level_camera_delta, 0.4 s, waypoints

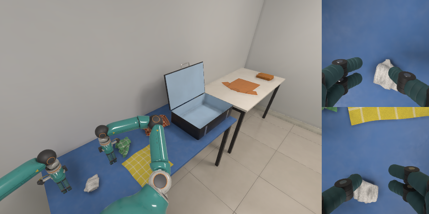R -328 810 621, 0 100 1, 66 1 -75, 34, tips 0 -26 145, 12 25 146, -12 25 146. L -523 808 452, 1 100 0, -65 0 76, 34, tips 0 26 145, 12 -25 147, -12 -25 147. Base. Camera 1011, -1 56 83, 100 1 0

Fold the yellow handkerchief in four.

R500500500500500500501t500500500i500500500m500500500 L500500500500500500499t500500500i500500500m500500500 B493480500
